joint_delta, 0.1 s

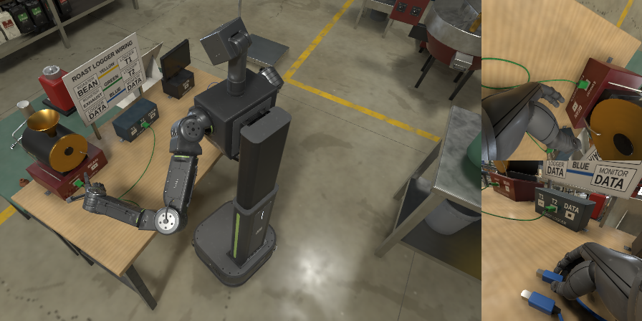R joints 31 43 -62 93 76 -35 5, 453 -86 865, -26 41 -87, 84 54 1, 10, tips 13 28 104, 20 50 105, 6 51 105, -8 33 55, -18 33 49. L joints -47 38 51 105 97 -53 125, 343 531 1021, 96 -27 0, 0 0 100, 64, tips 13 -1 104, 20 -77 105, 5 -78 105, -8 -34 55, -18 -33 50. Torso joints 841. Base. Camera -563 630 2096, 41 -46 -79, -70 -71 5

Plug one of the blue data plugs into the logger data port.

R502505501509496494511490t502517494i499492497m499491496r500500498l501500499 L500500500500500500500501t500500500i500500500m500500500r500500499l500500499 B500500500
